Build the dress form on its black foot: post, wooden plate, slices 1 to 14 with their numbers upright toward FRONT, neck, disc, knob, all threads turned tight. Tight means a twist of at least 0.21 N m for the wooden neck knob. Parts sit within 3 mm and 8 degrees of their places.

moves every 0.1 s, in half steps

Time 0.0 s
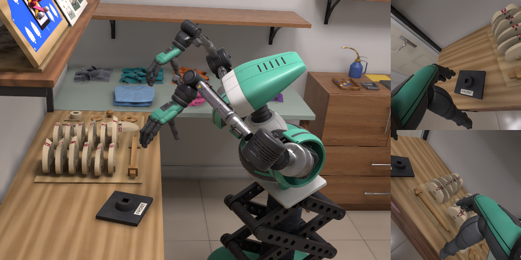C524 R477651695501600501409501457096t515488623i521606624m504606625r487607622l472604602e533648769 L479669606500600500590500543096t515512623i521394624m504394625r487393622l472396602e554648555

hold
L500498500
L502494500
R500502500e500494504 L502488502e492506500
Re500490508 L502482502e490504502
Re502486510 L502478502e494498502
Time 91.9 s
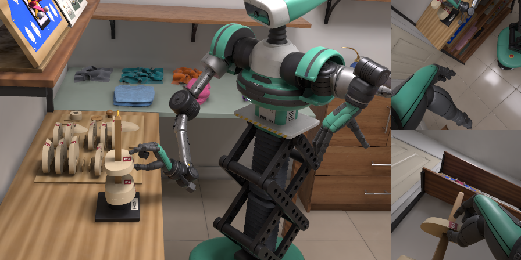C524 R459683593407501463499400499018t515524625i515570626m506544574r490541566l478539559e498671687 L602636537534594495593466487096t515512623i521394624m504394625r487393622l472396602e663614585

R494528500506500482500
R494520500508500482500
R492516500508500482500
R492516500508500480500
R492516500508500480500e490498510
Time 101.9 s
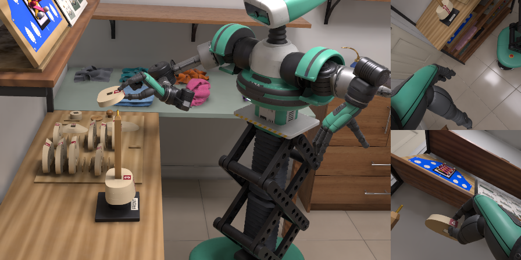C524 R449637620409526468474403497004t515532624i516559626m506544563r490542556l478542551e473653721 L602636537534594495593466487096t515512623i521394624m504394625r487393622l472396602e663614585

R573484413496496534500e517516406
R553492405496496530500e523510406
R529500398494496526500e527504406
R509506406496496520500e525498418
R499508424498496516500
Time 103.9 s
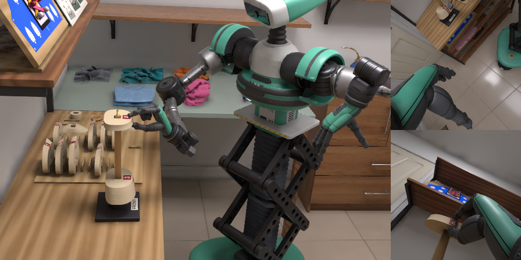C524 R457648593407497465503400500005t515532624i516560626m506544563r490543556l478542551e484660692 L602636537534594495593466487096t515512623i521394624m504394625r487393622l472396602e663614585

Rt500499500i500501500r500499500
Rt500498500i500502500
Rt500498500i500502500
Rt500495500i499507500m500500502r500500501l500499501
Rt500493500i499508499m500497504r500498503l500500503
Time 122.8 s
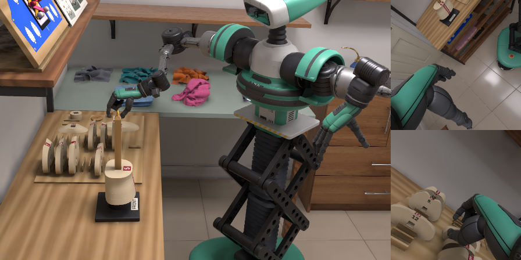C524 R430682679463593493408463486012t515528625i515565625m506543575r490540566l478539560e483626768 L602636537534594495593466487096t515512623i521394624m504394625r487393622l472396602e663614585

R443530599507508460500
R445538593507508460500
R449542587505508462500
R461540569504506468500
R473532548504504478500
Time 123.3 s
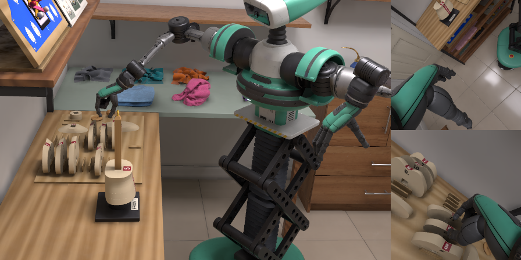C524 R419691701495600499401494491012t515528625i515565625m506543575r490540566l478539560e488618774 L602636537534594495593466487096t515512623i521394624m504394625r487393622l472396602e663614585

R486518524502502488500
hold
hold
hold
hold
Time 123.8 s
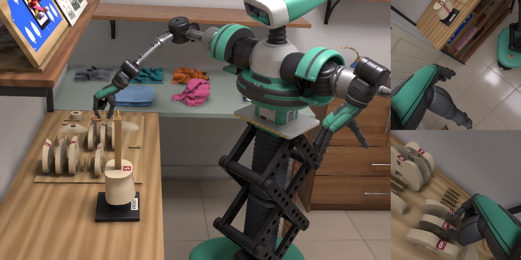C524 R417693704500600500400500492012t515528625i515565625m506543575r490540566l478539560e488618774 L602636537534594495593466487096t515512623i521394624m504394625r487393622l472396602e663614585

R500522500
R502544500
R502554500
R500546500
R500528500
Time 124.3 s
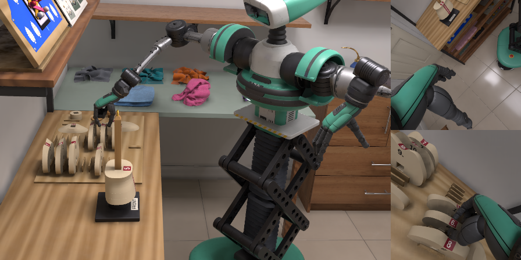C524 R417703704500600500400500492012t515528625i515565625m506543575r490540566l478539560e486621772 L602636537534594495593466487096t515512623i521394624m504394625r487393622l472396602e663614585

R500512500
R500500500
Rt500504500i499499500
Rt500506500i500496501
Rt500506500
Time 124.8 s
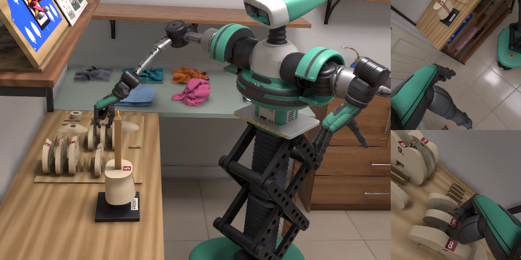C524 R417704704500600500400500492007t515532625i515563626m506543575r490540566l478539560e486622772 L602636537534594495593466487096t515512623i521394624m504394625r487393622l472396602e663614585

Rt500506500i500495500
Rt500501499i500497499
Rt501506498i501492498m500500499r500500499l500500499
Rt501512496i502487496m500500497r500500497l501500497
Rt502515495i503485495
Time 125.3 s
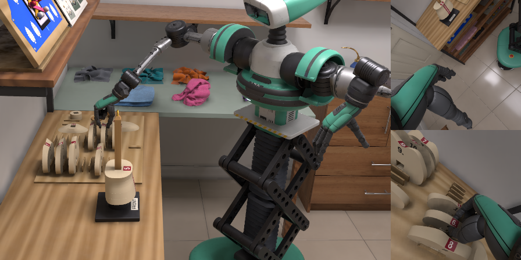C524 R417704704500600500400500492004t515533624i515561626m506544573r490540564l479539558e486622772 L602636537534594495593466487096t515512623i521394624m504394625r487393622l472396602e663614585

Rm500500497r500500497l501501497
Rt501515495i502485495m500500497r500500497l501501497
Rm500500497
Rm500500497r500500497l500500498
hold
Rt502515495m500500497r500501497l500500498
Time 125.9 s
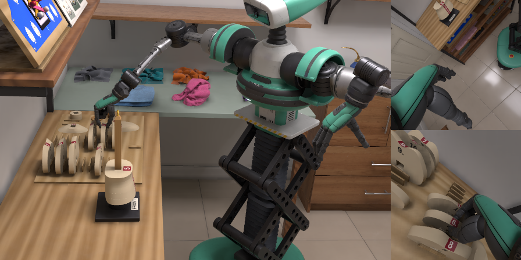C524 R417704704500600500400500492003t515534624i515560626m507544568r490540560l479540554e486622772 L602636537534594495593466487096t515512623i521394624m504394625r487393622l472396602e663614585

R500486500
R500464500m500500497r500501498l500501498
R500436500
R500416502m500500497r500501498
R500402500
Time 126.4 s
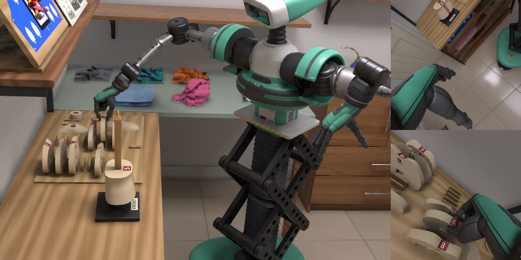C524 R417693704499600500400499492003t515534624i515560626m507544564r490541557l478541552e488618774 L602636537534594495593466487096t515512623i521394624m504394625r487393622l472396602e662614585

R500400502m500501498r500501499l500501499
R502402496500500502500
R506406486500500506500
R512418466500500516500
R517436440498500528500
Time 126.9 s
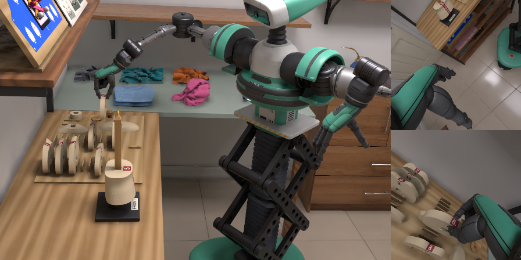C524 R418670701494600500400494492004t515534624i515560626m507545562r490542556l478542551e491613776 L602636537534594495593466487096t515512623i521394624m504394625r487393622l472396602e662614585

R523452420496498536500
R523458412497498540500
R525460412497500542500
R525460414495500542500
R529462414495500542500e457560441
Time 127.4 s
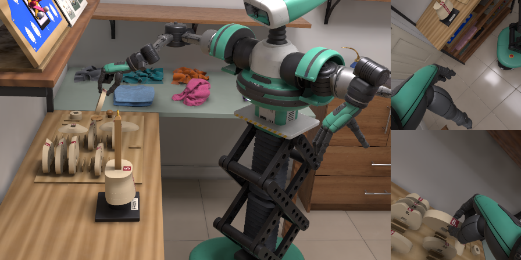C524 R422658680462592497408462492004t515534624i515560626m507545562r490542556l478542551e483624768 L602636537534594495593466487096t515512623i521394624m504394625r487393622l472396602e662614585

R531462412497500542500
R535462410497500542500
R539468409497500540500
R543470407497498540500
R547470407497498542500
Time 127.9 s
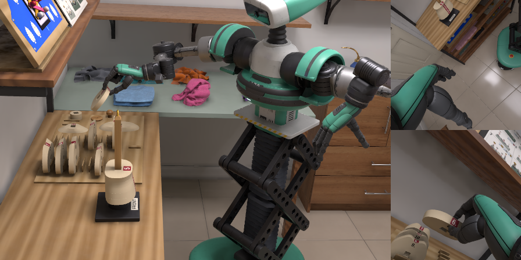C524 R430649658432573494427432493004t515534624i515560626m507545562r490542556l478542551e473640747 L602636537534594495593466487096t515512623i521394624m504394625r487393622l472396602e663614585

R551470407497500542500e485548394
R555470405495500542500e491538390
R561470403495500542500e497530390
R565472403497498542500e509536392
R567474405497500542500e527550394
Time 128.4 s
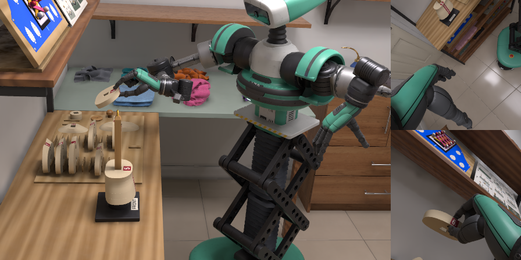C524 R443640634411545491455411496004t515534624i515560626m507545562r490542556l478542551e472650720 L602636537534594495593466487096t515512623i521394624m504394625r487393622l472396602e663614585

R567476405497500542500e543562399
R565478405495500540500e555562405
R559480401497498538500e555544407
R543488397496498534500e545516409
R521498392496498530500
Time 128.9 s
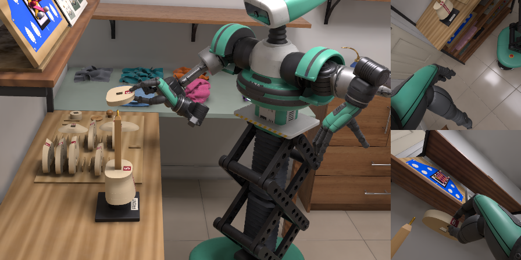C524 R458634609401513490487401498004t515534624i515560626m507545562r490542556l478542551e484662696 L602636537534594495593466487096t515512623i521394624m504394625r487393622l472396602e663614585

R503506400498498524500
R495508422498498516500
R495506452498498508500
hold
hold
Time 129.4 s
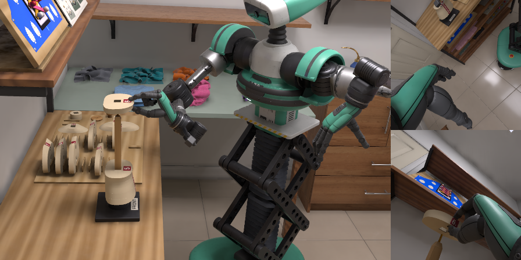C524 R458635592401500489500400500004t515534624i515560626m507545562r490542556l478542551e491659681 L602636536534594495593466487096t515512623i521394624m504394625r487393622l472396602e663614585

hold
hold
R500514500502500506500
R502528498502502510500t501514496r499501500
R502538500
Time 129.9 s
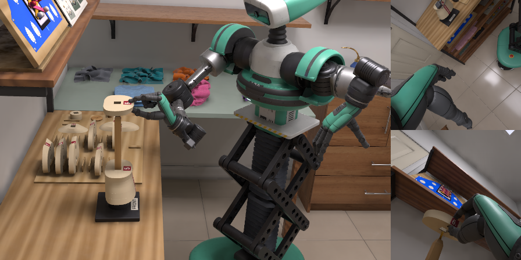C524 R458638592401497490503400499004t515534624i515560626m507545562r490542556l478542551e491660682 L602636537534594495593466487096t515512623i521394624m504394625r487393622l472396602e663614585

R502534500
R500534500
R500532500
R500532500
R500528500t501511496i502489496
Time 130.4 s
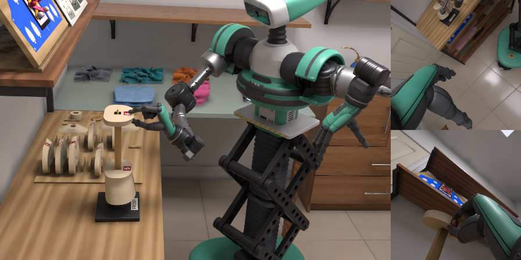C524 R458646592401496490504400499004t515534624i515560626m507545562r490543556l478542551e493662681 L602636537534594495593466487096t515512623i521394624m504394625r487393622l472396602e663614585

Rt500504499i500496499
R500506502500500502500t500499500i500501500
Rt500499500i500501500
Rt500498500i500502500
Rt500498500i500502500
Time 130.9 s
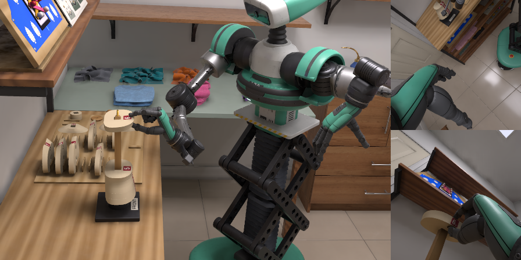C524 R458648592401495490505400499007t515531624i515562626m507545562r490543556l478542551e494663681 L602636537534594495593466487096t515512623i521394624m504394625r487393622l472396602e663614585

Rt500495500i499505500m500500502r500499501l500499501
Rt500493500i499507500r500498504
Ri500505500m500499507l501498505
Rm500499504r500499507l501499503
Rm500499507l501499506
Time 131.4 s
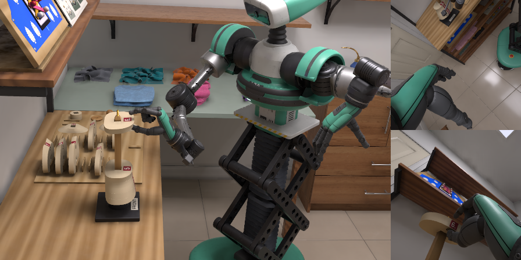C524 R458648592401495490505400499017t514524625i515570626m507544568r490541561l478540555e494663681 L602636537534594495593466487096t515512623i521394624m504394625r487393622l472396602e663614585

Rt501500500m500500505r500500504
R500502500m499500505r500500502l501499504
R500522500500500498500r500500502l500500502
R500548500
R500574500500500496500m500500501
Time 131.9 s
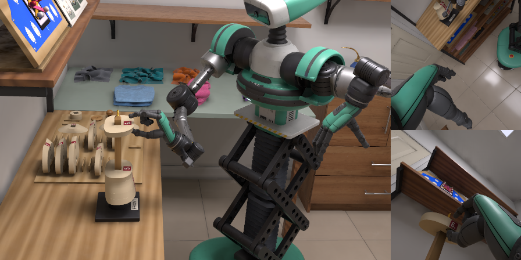C524 R458653592401496490504400499018t515524625i515570626m506543574r490540566l478539560e496664681 L602636537534594495593466487096t515512623i521394624m504394625r487393622l472396602e663614585

R500588498500500496500e532516486
R500596498500498494500
R500592498500498494500
R500576500500500490500
R498556500500500486500
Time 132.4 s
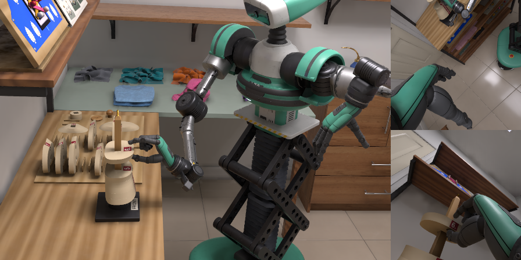C524 R458675592401500489500400500018t515524625i515570626m506543574r490541566l478539560e505669677 L602636537534594495593466487096t515512623i521394624m504394625r487393622l472396602e663614585

R502536500502500484500e508500494
R508526502502500488500e500498498
R518516502
R526518504500500496500
R532516502
